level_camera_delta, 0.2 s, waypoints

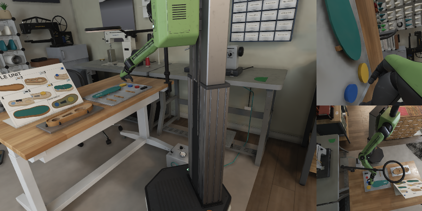R -266 407 1554, 26 75 60, -92 1 39, 28, tips 15 17 124, 15 77 125, 6 43 74, -10 40 66. Base. Camera 464, -2 38 92, 100 7 0

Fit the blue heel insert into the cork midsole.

R500500501500500500499t500501500i500500500m500500500r500500500 B500500500
